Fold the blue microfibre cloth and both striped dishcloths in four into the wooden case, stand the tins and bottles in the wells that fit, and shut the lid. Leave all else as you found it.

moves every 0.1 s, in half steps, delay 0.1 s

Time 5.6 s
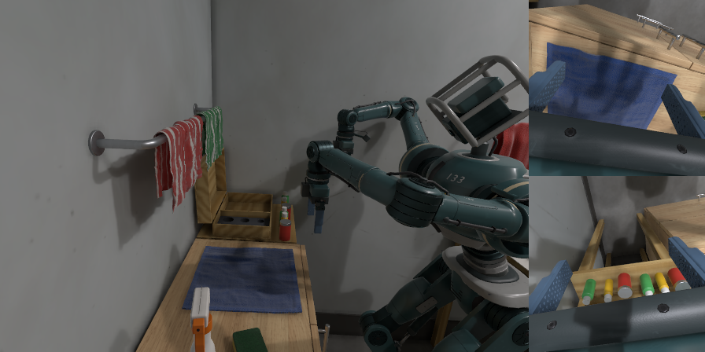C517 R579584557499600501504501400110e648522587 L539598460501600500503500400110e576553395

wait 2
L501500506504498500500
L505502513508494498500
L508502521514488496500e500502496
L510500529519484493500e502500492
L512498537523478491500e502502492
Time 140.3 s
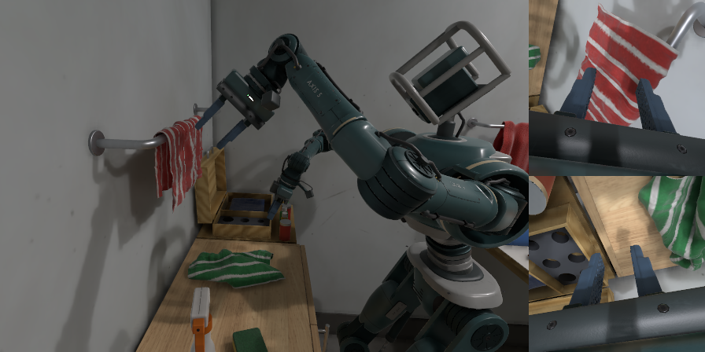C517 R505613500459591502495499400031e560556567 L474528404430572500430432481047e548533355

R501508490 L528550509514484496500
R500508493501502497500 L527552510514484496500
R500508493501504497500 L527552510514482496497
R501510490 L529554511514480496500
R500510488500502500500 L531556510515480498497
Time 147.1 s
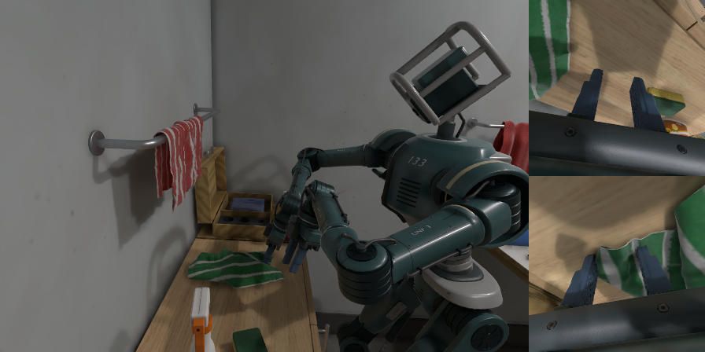C517 R503644481466594507479500402044e544572546 L520618431468594487537500407033e544573363

hold
R501506502
R502506503502500499497
hold
hold
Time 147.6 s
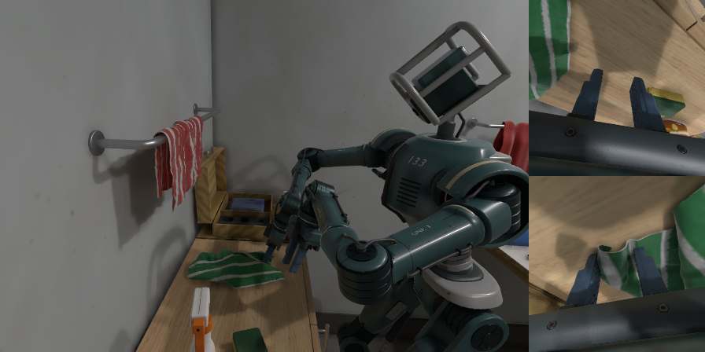C517 R503644481466594507479500402037e544572546 L520618431468594487537500407033e544573363

R501508502501500497497
hold
R502508503502500499500
R502506503
R502506503502500499496
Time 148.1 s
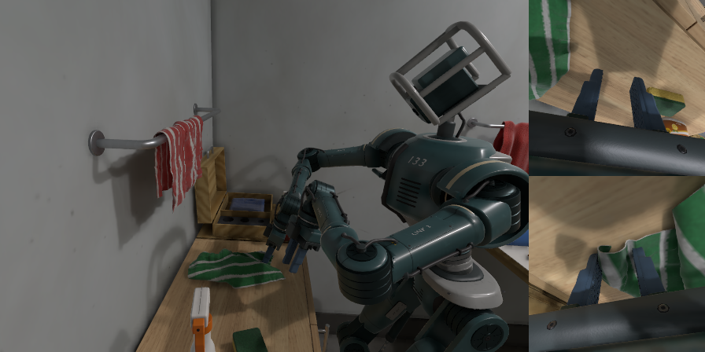C517 R503644481466594507479499402035e544572546 L520618431468594487537500407033e544573363

hold
hold
R502508503
R502508503502500499496
hold
R500508504502500499497
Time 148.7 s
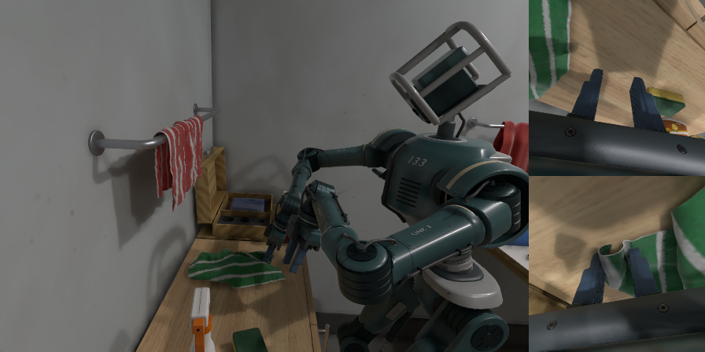C517 R503644481466594507479499402027e544572546 L520618431468594487537500407033e544573363

hold
R502506503501500497497
hold
R500508504502502499500
hold
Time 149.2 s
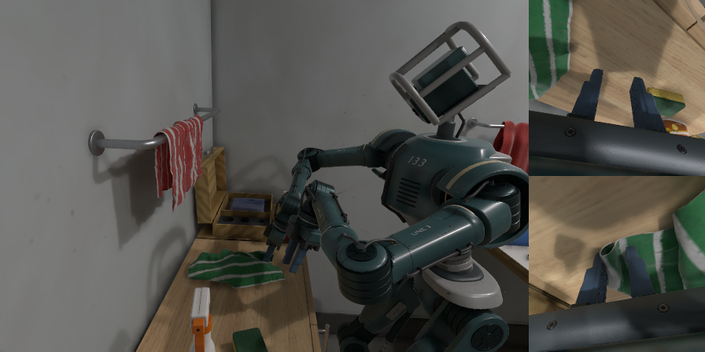C517 R503644481466594506479499402022e544572546 L520618431468594487537500407033e544573363

R502506503502500499496
hold
R501508502502500499497
hold
R500508504502500499497
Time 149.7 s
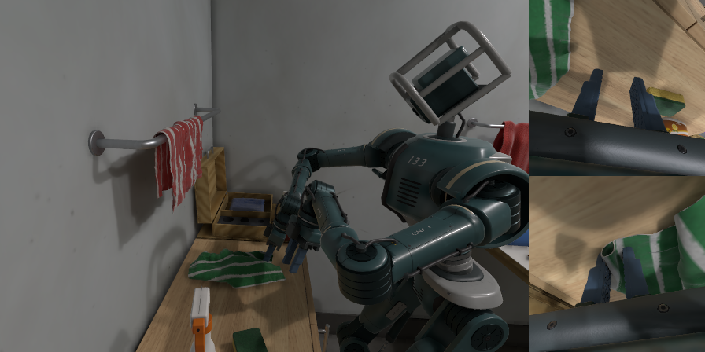C517 R503644481466594507479499402015e544572546 L520618431468594487537500407033e544573363

hold
R502506503
hold
R500508504502500499497
hold
R502506503501500497497
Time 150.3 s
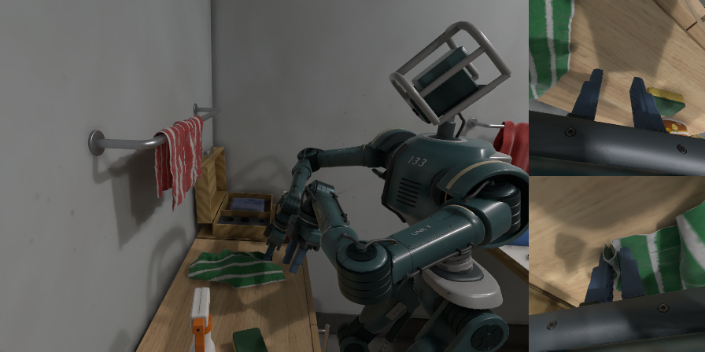C517 R503644481466594507479500402010e544572546 L520618431468594487537500407033e544573363

hold
R501508502
hold
hold
R501506502
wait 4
R501508502
hold
R501506502
hold
hold
hold
R501508502
hold
R501506502
hold
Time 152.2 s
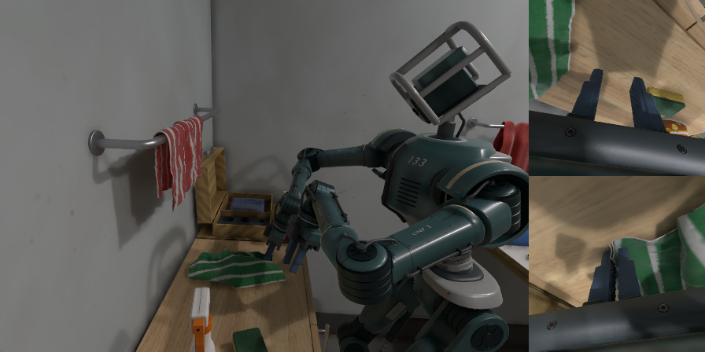C517 R503644481466594507480500402005e544572546 L520618431468594487537500407033e544573363

hold
hold
R501508502
hold
R501506502
hold
hold
hold
R501508502
hold
R501506502
hold
hold
hold
hold
R501508502
hold
R501506502
hold
hold
hold
hold
R501508502
hold
R501506502
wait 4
R501508502
hold
R501506502
hold
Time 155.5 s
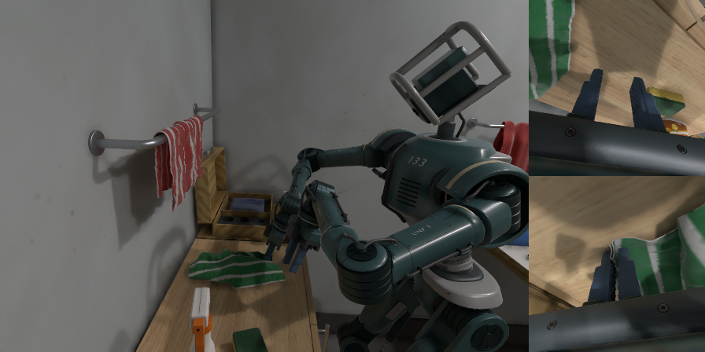C517 R503644481466594507480500402005e544572546 L520618431468594487537500407033e544573363

hold
hold
hold
R501508502
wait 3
R501504506 L499504505
R503500510 L497508511
R504494511500498500500 L496512516500502500500
R504490511500496500495 L497514518500504500500
R505488513500494500500 L496514521500504500500
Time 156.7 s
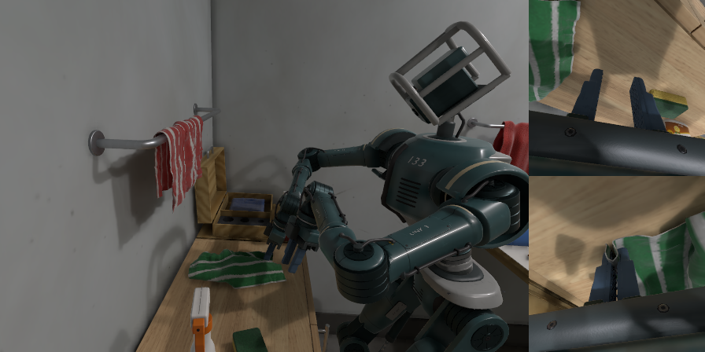C517 R504643483466594507481500402004e545571548 L519620434468594488536500407033e543575366

R506488515502494499500 L495516524500504500500
R507490517502496499500 L496518525500506500500
R506492518500496500500 L494520526500506500500
R507494519500494500500 L494520526500504500500
R508496518500494500500 L494520526500504500500
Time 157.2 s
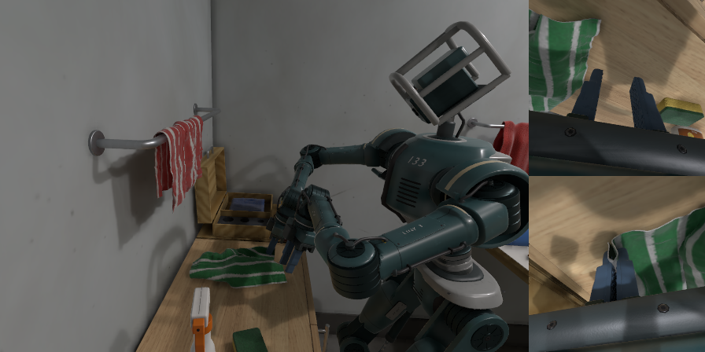C517 R506641487466594505485500401003e548569553 L518625440467594489532500405033e542577372

R509498520500494500500 L494520526500506500500
R511498519500494500500 L494518526500506500500
R510498517500494500500 L496518525500504500500
R510500517500496500500 L495518524500504500500
R509500516500496500500 L496516521500504500500e497500518
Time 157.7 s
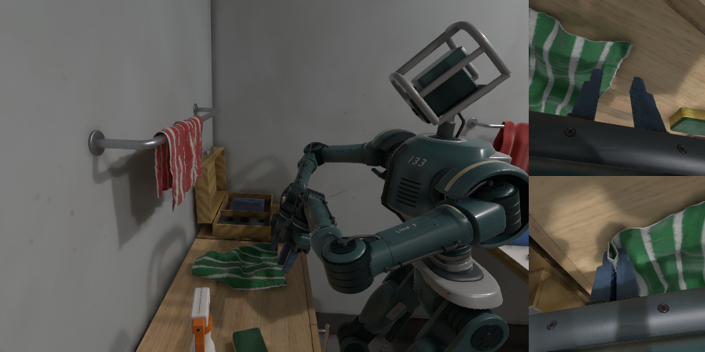C517 R508640492466594503491500400003e553568559 L517630447467594490528500404033e541580378

R509500516500496500500 L497514518500504500500
R507500512500496500500 L498510517500504500500
R506500510 L498510513
R503500505502498499500 L498506508
hold
